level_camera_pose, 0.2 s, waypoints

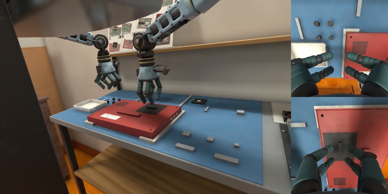R 1 198 602, 0 100 0, -57 0 -82, 26, tips 19 -21 131, 19 21 131, -19 21 131, -19 -21 131. L -195 174 740, 0 100 0, 82 0 -57, 23, tips 19 20 109, 19 -20 109, -19 -20 109, -19 20 109. Base. Camera 1073, -3 30 95, 99 11 0
R500549401500600500443500418026t500500500i500500500m500500500r500500500 L451544435500600500582500443023t500500500i500500500m500500500r500500500 B500500500

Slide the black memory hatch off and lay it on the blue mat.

R501549400500600500443500418026 L451544435500600500582500443024m500501500
